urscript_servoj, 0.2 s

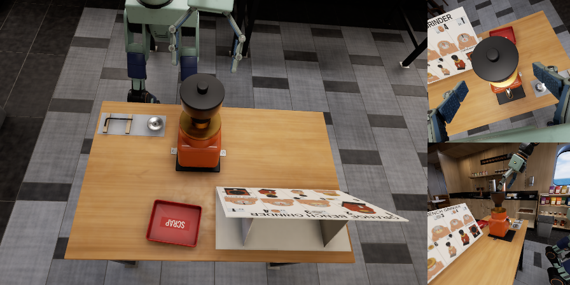R joints 28 14 67 103 -47 52 64, 549 194 369, 57 -5 -82, -8 -100 1, 126. Torso joints 316. Base. Camera 1004 183 850, -46 6 -89, -1 100 8
servoj([0.4876, 0.2509, 1.1779, 1.7941, -0.8136, 0.9153, 1.1101])
rq_move(21)
set_torso([0.316])
set_base([0.000, 0.000, 0.0000])

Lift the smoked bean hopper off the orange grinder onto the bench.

servoj([0.3922, 0.3101, 1.0764, 1.8356, -0.9823, 0.8328, 1.2443])
rq_move(33)
